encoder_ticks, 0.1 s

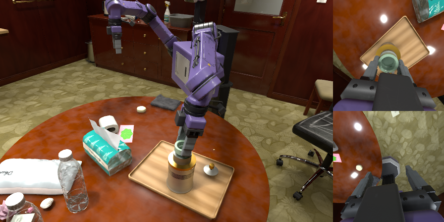R joints 144 23 62 81 97 120 -172, 479 -102 272, 0 0 -100, 0 -100 0, 94. L joints 153 19 -59 74 50 -87 -51, 392 655 174, 17 -2 -99, -17 -99 -1, 53. Torso joints 536. Base. Camera 629 1133 614, -30 -80 -51, -95 32 4
3685,2309,2755,2966,3150,3411,86,94,3788,2266,1371,2894,2614,1055,1470,53,536,0,0,2048

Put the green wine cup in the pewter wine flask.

3686,2309,2755,2967,3150,3411,86,94,3783,2268,1374,2906,2611,1075,1457,43,537,0,0,2048
